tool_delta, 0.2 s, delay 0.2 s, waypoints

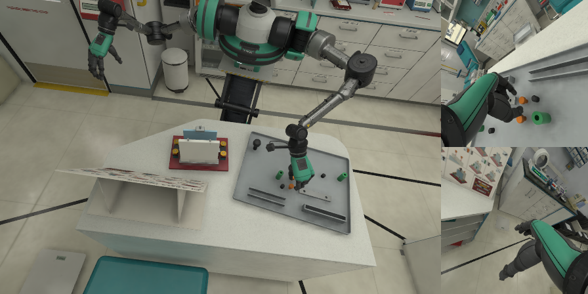R -406 647 794, 0 100 1, -45 1 -89, 96, tips 15 -12 123, 21 106 124, 4 106 125, -13 107 122, -28 104 102. L 356 815 388, 14 99 1, -25 3 97, 17, tips 15 -24 125, 15 -69 126, 6 -43 74, -10 -40 66, -21 -39 59. Base. Camera 868, 7 83 55, 100 -8 0

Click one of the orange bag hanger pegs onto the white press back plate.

R500500500500500499500t500500500 L502498505500500500499t499500500i500501499m500500500r500500500l500499500 B500500500
